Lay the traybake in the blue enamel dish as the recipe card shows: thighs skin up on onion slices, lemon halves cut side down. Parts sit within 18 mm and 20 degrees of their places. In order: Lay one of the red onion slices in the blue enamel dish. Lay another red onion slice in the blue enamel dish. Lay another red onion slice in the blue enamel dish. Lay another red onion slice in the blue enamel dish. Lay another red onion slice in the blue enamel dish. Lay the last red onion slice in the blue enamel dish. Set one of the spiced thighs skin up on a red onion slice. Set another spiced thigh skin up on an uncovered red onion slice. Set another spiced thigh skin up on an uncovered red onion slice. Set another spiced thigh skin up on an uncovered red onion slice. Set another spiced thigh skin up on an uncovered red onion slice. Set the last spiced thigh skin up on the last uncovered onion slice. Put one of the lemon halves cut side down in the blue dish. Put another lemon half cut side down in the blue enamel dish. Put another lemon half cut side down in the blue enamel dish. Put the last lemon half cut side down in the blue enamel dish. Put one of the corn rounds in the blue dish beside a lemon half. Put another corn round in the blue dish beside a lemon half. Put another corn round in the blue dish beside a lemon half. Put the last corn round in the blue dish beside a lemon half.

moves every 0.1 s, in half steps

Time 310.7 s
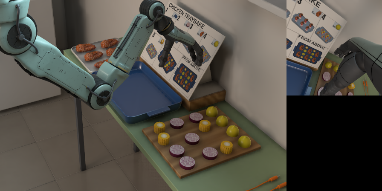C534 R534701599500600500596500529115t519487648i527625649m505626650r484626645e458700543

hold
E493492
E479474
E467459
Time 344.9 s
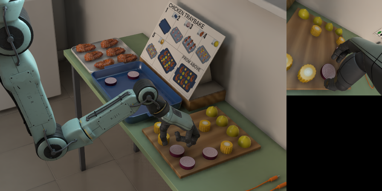C534 R531749537500600500600500508065t520514648i531598650m508598650r487548580e425723504

R500540500
R500534500
R500526500
R500514500
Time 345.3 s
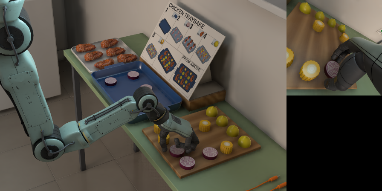C534 R531756537500600500600500508065t520514648i531598650m508598650r487548580e423723503

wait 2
Rt500502500i500498500m500498499
Rt500506500i500495500m500494499
Rt500509500i500492500m500491500
Rt500505500i500495500m500495500
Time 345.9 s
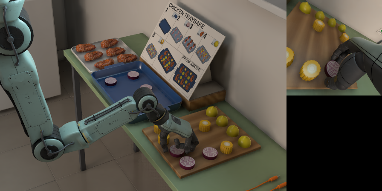C534 R531756537500600500600500508055t520519649i531593650m508593649r487548580e423723503

Rt500503500i500496500m500496500
Rt500499500i500501500m500499500
Rt500504500i500499500m500497500r500500499
Rt500509499i499497500m500495499r500500496
Rt500513498i499494499m500494498
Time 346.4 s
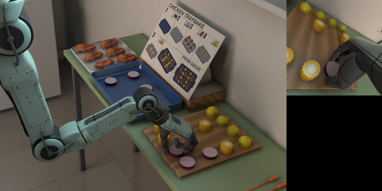C534 R531756537500600500600500508050t520521649i530589650m508591650r487548577e423723503

Rr500500496
Rt500513498i500494499m500492498r500500497
Rr500500497
Rr500501497
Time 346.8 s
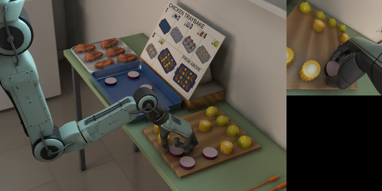C534 R531756537500600500600500508048t520522648i531588649m508591649r487548573e423723503

Rr500501497
R500496500
R500474500r500501497
R499450504
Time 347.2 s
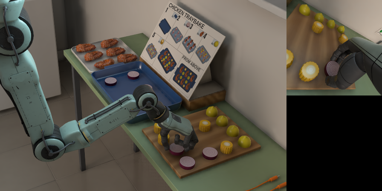C534 R531752537500600500600500508048t520522648i531588649m508591649r487550570e423723503

R485448527
R469460550r500501498
R457478573
R449494588
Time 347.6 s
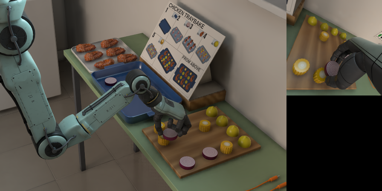C534 R523745550501600500600500508048t520522648i531588649m508591649r487551567e424723506

R447500591
R447500591
R447500591
R447500591
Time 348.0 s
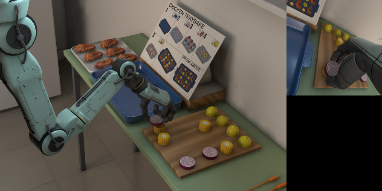C534 R512745570501600500600499508048t519522648i531588649m508591649r487551567e423723510

R447500591
R447500591
R448500590
R448500590t502513499r500501500
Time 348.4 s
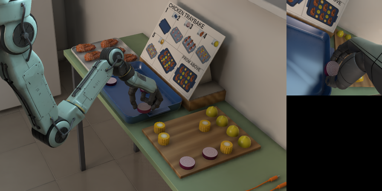C534 R500745590501600500600500508048t520522649i531588649m508591649r487551567e423721518

R447500591
R447500591
R447500591
R447500591
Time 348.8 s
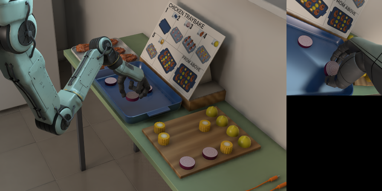C534 R488745611500600500600500508048t521522649i531588649m508590649r487552567e424718529

R451502587
R454504576
R464508561
R475508542
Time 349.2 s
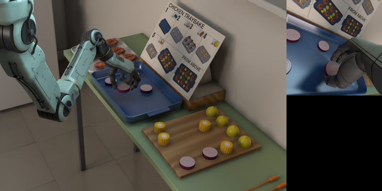C534 R479747626500600499600500508048t521522649i531588649m508590649r487552567e423714541

R488506521
Rt500513498
hold
hold
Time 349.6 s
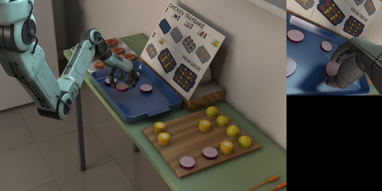C534 R478747628500600500600500508048t520522649i531588649m508590649r487552567e423713542

hold
R501524498
R501548498500502500500
R501552498
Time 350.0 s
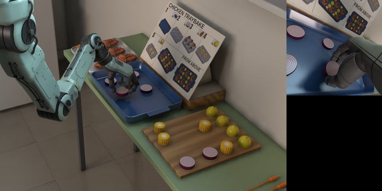C534 R478754628500600500600500507048t520522649i531588649m508590649r487552567e423714541

R501540498
R501522498
hold
hold
R500502500t500510498i499496500m500495499
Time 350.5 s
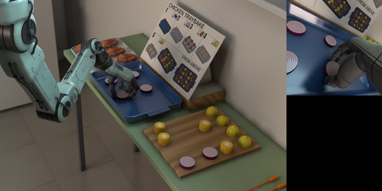C534 R478758628500600500600500507048t520522649i531588649m508590649r487552567e422714540

R500504500t500503500i500499500m500498500
Rt500499500i500501500m500501500
hold
Rt500499500i500501500m500501500
R498496499i500501500m500501500
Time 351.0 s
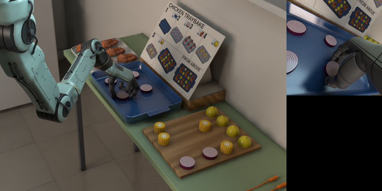C534 R478758628500600500600500507052t520520649i531590650m508592650r487552567e422714540

R502474494t500497500i500503500m500503500
R509450486t500493500i500507500m500506500r500498503
R522440461t500494500r500497507
R537446434t499497500i500505500m500503500r500497508
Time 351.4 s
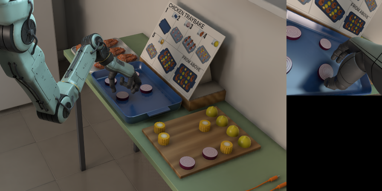C534 R480749624500600500600500507063t520515649i531596650m508597650r487550571e423715538

R547460416r500499507
R553474409r500500505
R554488407r500500504
R553496406
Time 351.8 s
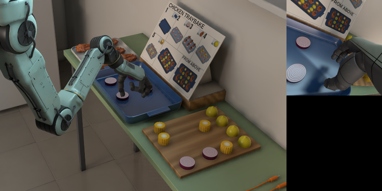C534 R492743604500600501600500507065t519514649i531598650m508598650r487549578e424719527

R553500406
R553500406
R552500407
R552500407
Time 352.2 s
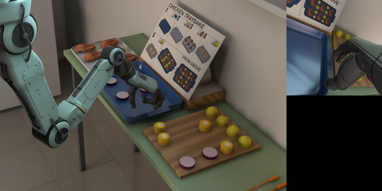C534 R503743583499600500600501507065t519514649i531598650m508598650r487549580e424722516

R554500407
R554500407
R554498407
R553500406
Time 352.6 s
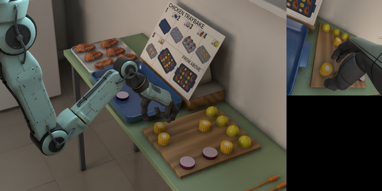C534 R515743563499600500600501507065t519514649i531598650m508598650r487549580e423723509

R552500407
R552500407
R553500406
R552502407
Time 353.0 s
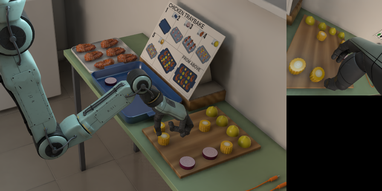C534 R527743542499600500600500507065t519514649i531598650m508598650r487549580e425723505

R549502413
R546502421
R536506436
R526506454
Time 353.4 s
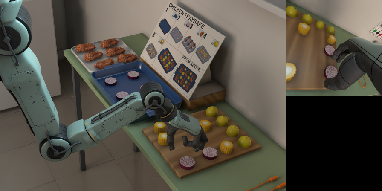C534 R537744524499600500600500507065t519514649i531598650m508598650r487549580e430722503

R514504478
hold
hold
hold
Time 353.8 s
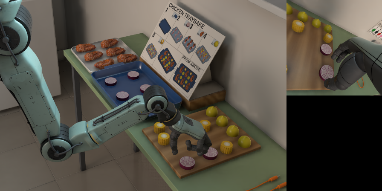C534 R539744521500600500600500507065t519514649i531598650m508598650r487549580e431722502

R502516501
R503534500
R502542501
R502540501
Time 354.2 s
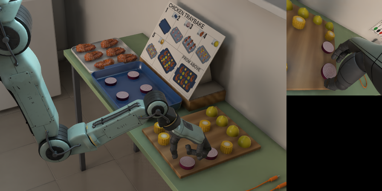C534 R539750521500600500600500507065t519514649i531598650m508598650r487549580e429722502

R500534500
R500524500
R500512500
hold
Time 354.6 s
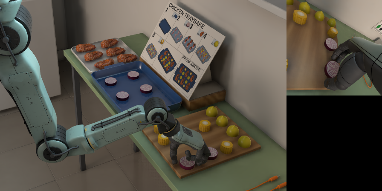C534 R539756521500600500600500507065t519514649i531598650m508598650r487549580e428722502

hold
hold
Rt500503499i500496500m500496500
Rt500506499i500493500m500493500
Rt500509500i500490500m500490500
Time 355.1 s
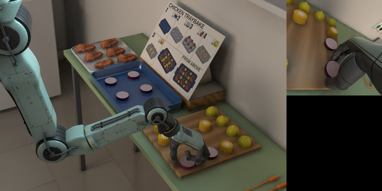C534 R539756521500600500600500507056t519518648i531593650m508593650r487549580e427722502

Rt500504500i500495500m500495500
Rt500499500i500496500m500499500
Rt500503499i499500500m500498499
Rt500508499i499498500m500496499r500500497
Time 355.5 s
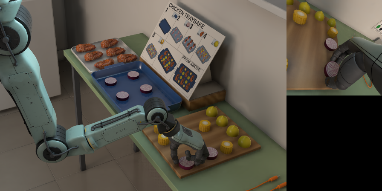C534 R539756521500600500600500507050t520520648i530588650m508591650r487549580e428722502

Rt501513498i499496499m500494498r500500496
R499488504
R498466512t501512498i500494499m500492498r500500497
R493454533t500512499r500500497
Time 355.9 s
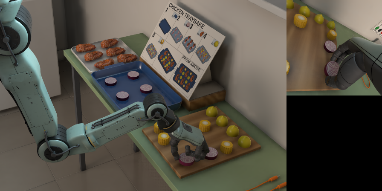C534 R539751523500600500600500507048t520522648i531588649m508590650r487549575e428722502

R487458565r500500497
R484470588r500501497
R480480598r500501497
R479490600
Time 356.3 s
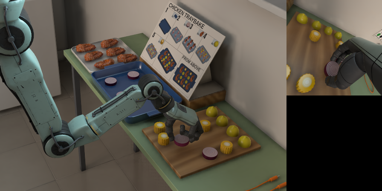C534 R535745543500600500600500507048t520521649i531587649m509590650r487550571e431722506

R480496601r500501497
R480498601
R479498600
R479500600r500501498
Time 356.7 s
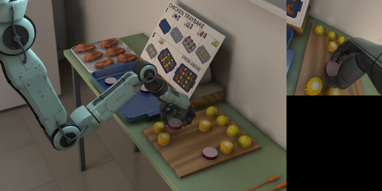C534 R530745565500600499600500507048t520521649i531587649m509590650r487550568e433720514

R479500600
R482500600
R480500601
R479500600
